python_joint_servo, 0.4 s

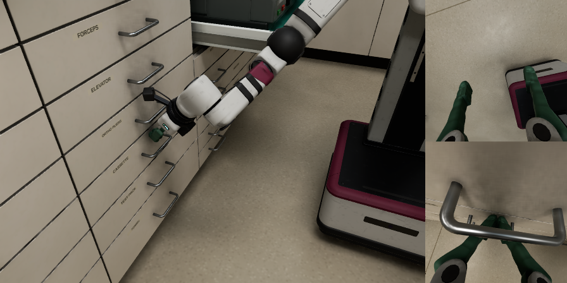R joints 23 33 45 -11 -71 89, 395 -624 68, -8 -67 -74, -100 6 5, 0. L joints 10 -9 104 -10 -113 1, 372 213 61, 0 0 -100, 0 -100 0, 100. Torso joints 411. Camera 954 -209 556, -73 -33 -60, -41 91 -2
right.servo_j([0.398, 0.583, 0.781, -0.194, -1.235, 1.548])
right.gripper.move(0.000)
left.servo_j([0.170, -0.166, 1.810, -0.173, -1.969, 0.010])
left.gripper.move(0.100)
torso.move(0.411)

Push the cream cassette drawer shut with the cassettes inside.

right.servo_j([0.393, 0.578, 0.812, -0.210, -1.263, 1.553])
right.gripper.move(0.040)
left.servo_j([0.172, -0.168, 1.808, -0.176, -1.969, 0.008])
